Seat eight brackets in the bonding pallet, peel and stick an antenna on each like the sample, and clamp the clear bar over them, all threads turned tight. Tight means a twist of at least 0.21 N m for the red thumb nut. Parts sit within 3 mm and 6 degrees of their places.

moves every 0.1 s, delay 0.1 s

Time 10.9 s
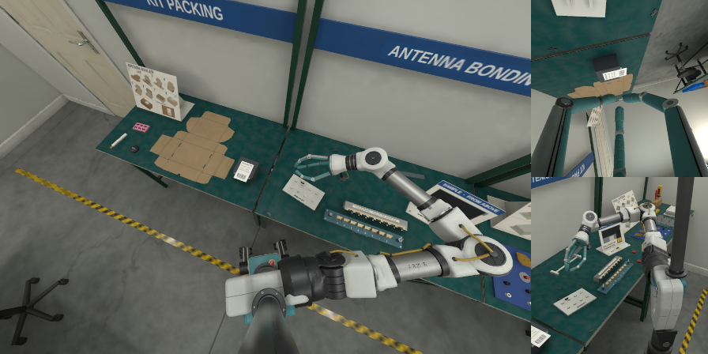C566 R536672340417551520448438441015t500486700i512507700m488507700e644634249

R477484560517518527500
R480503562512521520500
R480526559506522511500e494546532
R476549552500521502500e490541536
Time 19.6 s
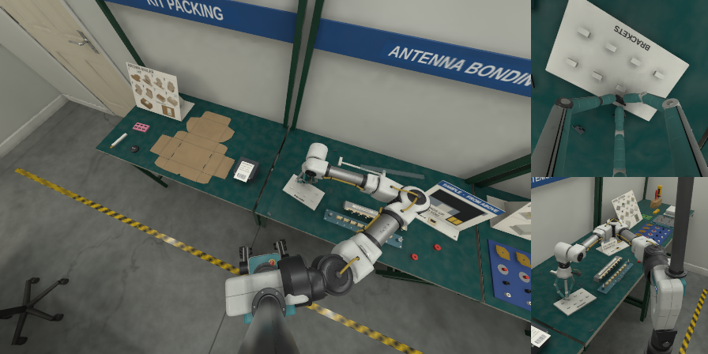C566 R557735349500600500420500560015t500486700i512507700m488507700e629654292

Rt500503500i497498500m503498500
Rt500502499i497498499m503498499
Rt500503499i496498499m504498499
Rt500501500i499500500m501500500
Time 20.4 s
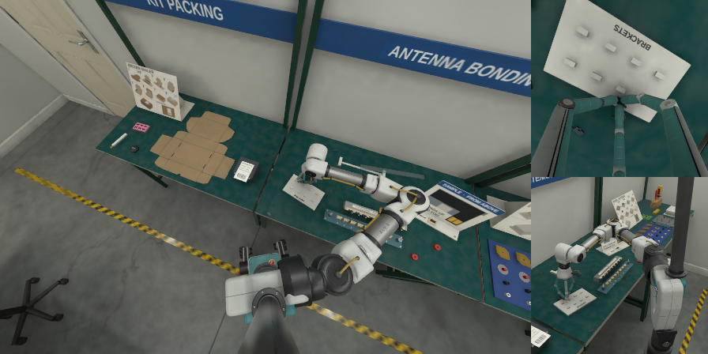C566 R557736349500600500420500560006t500490699i508505699m492504699e629655292

hold
R499497499
R499496499
R499492499
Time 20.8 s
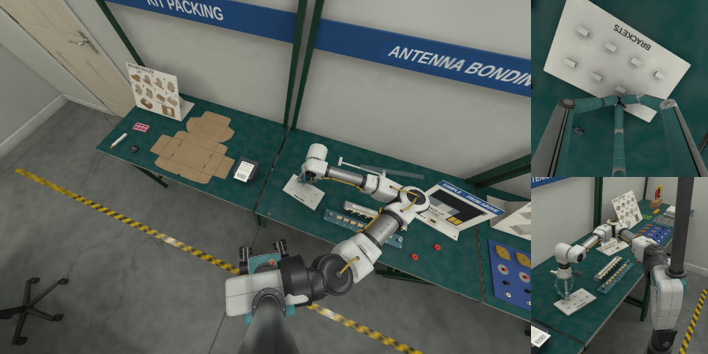C566 R557736349500600500420500560006t500490699i508504699m491504699e629655292

R499489499t500501500
R500484499
R500481498
R499484498
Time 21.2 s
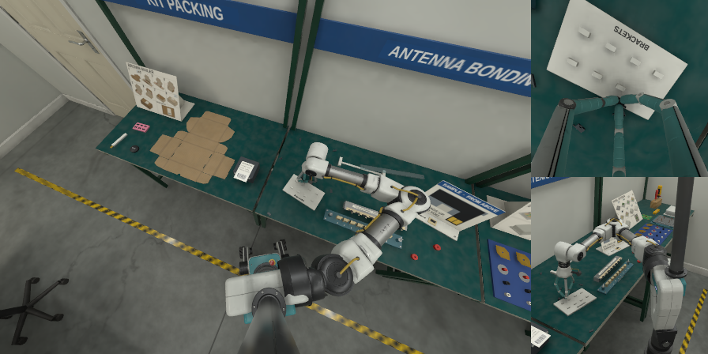C566 R557733349500600500420500560005t500491699i508504699m491504699e629654292

hold
hold
hold
hold
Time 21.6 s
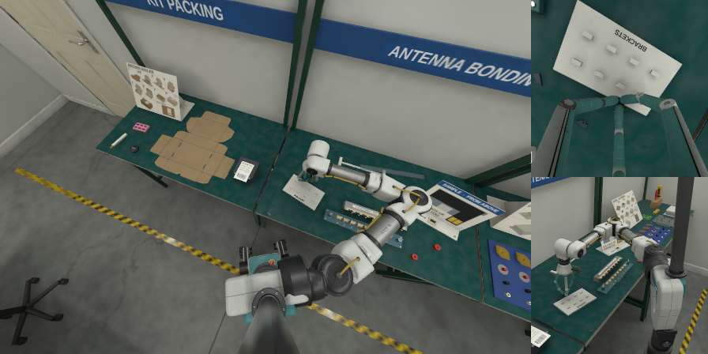C566 R557729349500600500420500560005t500491699i508504699m491504699e629653292

R511498506500508500500
R524498513500516500500
R539498521500526500500
R549498526500533500500
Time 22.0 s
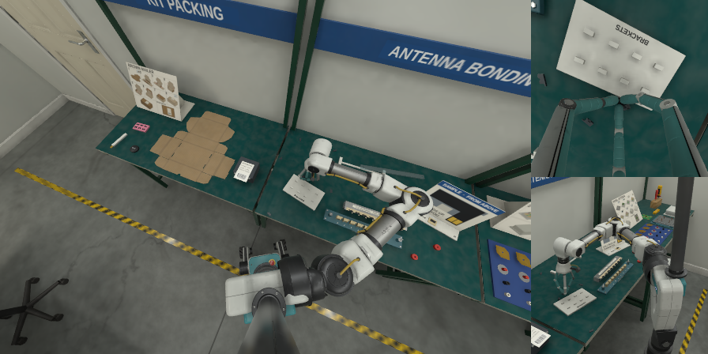C566 R561729351500600500426500567005t500491699i508504699m491504699e630653291

R556498530500538499500
R559498532501540499500e507498489
R560497533501540499500
R560497533501540500500
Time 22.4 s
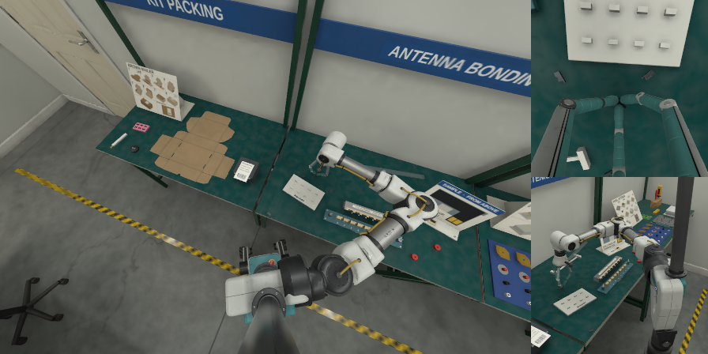C566 R578729361500600500458500591005t500491699i508504699m491504699e632653287

R560497533501540500500
R560497532501541500500
R560497532501540499500
R557498530501539499500
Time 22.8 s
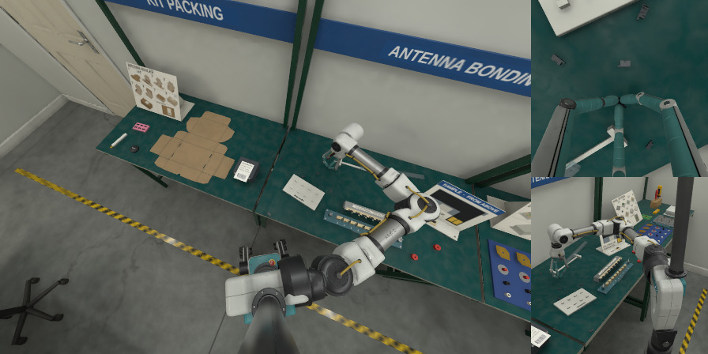C566 R597729371499600500500500600005t500491699i508504699m491504699e633653286

R547502525500532499500e493499511
R534507518500524499500
R520506510
hold
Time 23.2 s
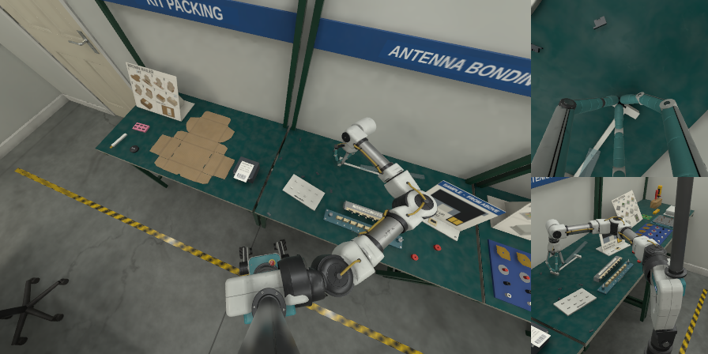C566 R611730379500600500533500594005t500491699i508504699m491504699e631652288

R503500501501502500500
R500499499
hold
hold
